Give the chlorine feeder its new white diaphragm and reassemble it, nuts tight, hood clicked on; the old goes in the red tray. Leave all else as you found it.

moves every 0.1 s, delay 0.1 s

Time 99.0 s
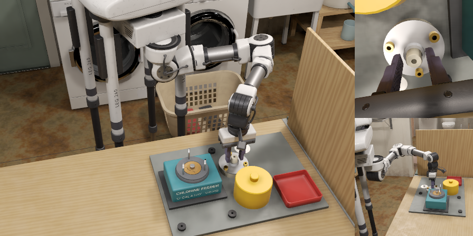C541 R546766506500600500403500474036e574711592

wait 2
R499489500500500500492
R498477499
R494465497
R488459493
R479459488
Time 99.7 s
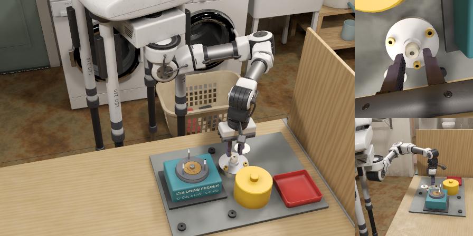C541 R545757505500600500403500474028e573707591

R471463483
R465471480
R461479477
R458486475
R457492475
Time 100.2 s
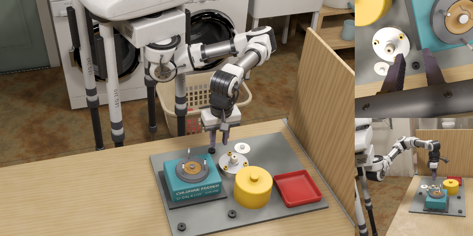C541 R526738494501600500403500474028e568692570

R462498479e489494463
R470502483
R482507490
R492509495
R497506499500499501500
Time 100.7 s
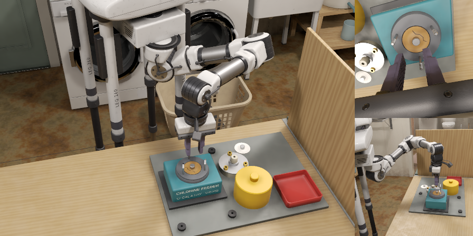C541 R511738485501600500403501474028e564690557

R499502500
hold
hold
R500508500
R500517500
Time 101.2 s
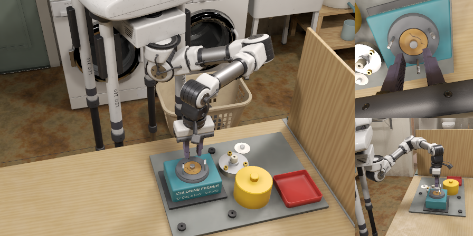C541 R510740485500600500404500474028e564691557

R500521500
R500521500
R500520500
R500517500
R500510500
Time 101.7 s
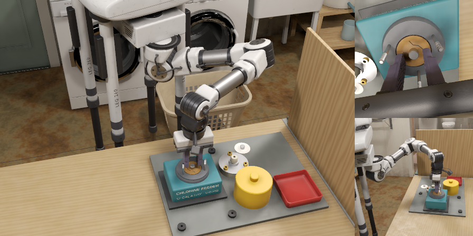C541 R510751485500600500404500474028e565695556

hold
hold
R500500500500500500472
hold
hold
hold
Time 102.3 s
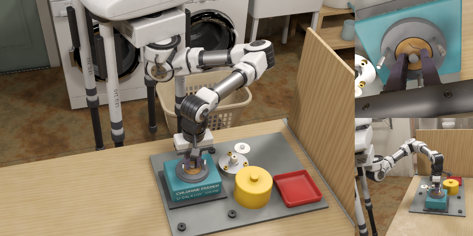C541 R510753485500600500404500474015e566697556

hold
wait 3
R500491500
R501480500
R501470500
R501465500
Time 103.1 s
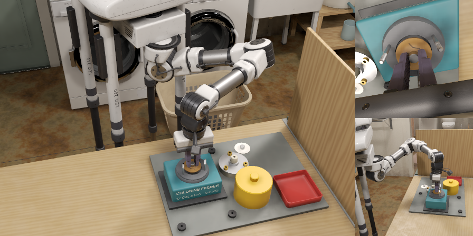C541 R511749485500600500404500474014e565695556

R503471500
R508482499
R522493498
R535498497
R545502497
